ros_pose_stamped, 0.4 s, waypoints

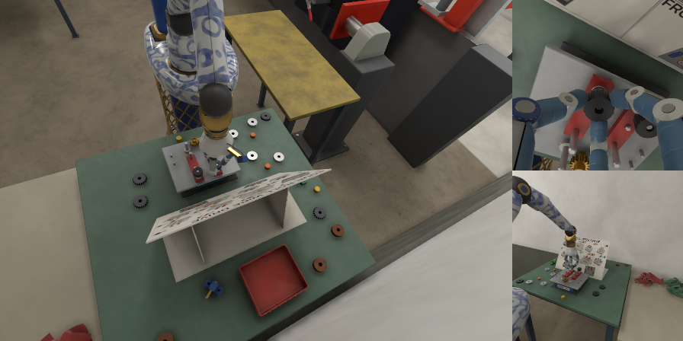R 538 -62 100, 0 -1 -100, -5 -100 1, 24, tips 0 -19 146, 18 12 146, -16 11 146. Base. Camera 914 -191 725, -42 31 -85, 42 90 12
pose: {position: {x: 0.5384, y: -0.0623, z: 0.0996}, orientation: {x: 1.000, y: -0.026, z: 0.002, w: 0.003}}
gripper: {position: 0.0240}
thumb: {thumb_x: 0.0000, thumb_y: -0.0190, thumb_z: 0.1457}
index: {index_x: 0.0176, index_y: 0.0115, index_z: 0.1462}
middle: {middle_x: -0.0164, middle_y: 0.0113, middle_z: 0.1458}
base: {forward: 0.0000, left: 0.0000, turn_left: 0.000}

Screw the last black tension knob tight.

pose: {position: {x: 0.5384, y: -0.0611, z: 0.1004}, orientation: {x: 0.890, y: -0.457, z: 0.006, w: 0.001}}
gripper: {position: 0.0102}
thumb: {thumb_x: 0.0000, thumb_y: -0.0088, thumb_z: 0.1410}
index: {index_x: 0.0034, index_y: 0.0027, index_z: 0.1388}
middle: {middle_x: -0.0027, middle_y: 0.0000, middle_z: 0.1378}
base: {forward: 0.0001, left: 0.0000, turn_left: 0.000}
